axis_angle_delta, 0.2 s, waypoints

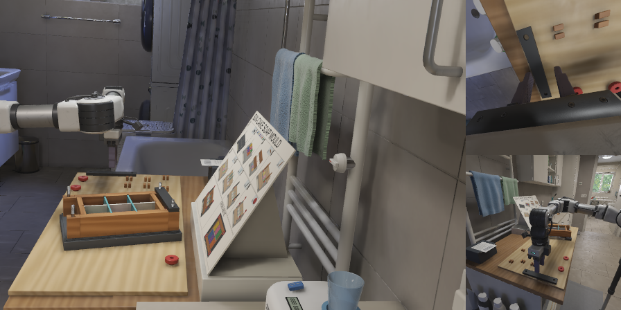R 609 303 62, 0 0 -100, -3 -100 0, 40. Camera 760 -1424 552, 14 96 -25, 99 -13 7

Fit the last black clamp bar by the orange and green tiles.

position: -0.6 1.3 -1.5; rotation: 0.19 0.15 0.97 2.1
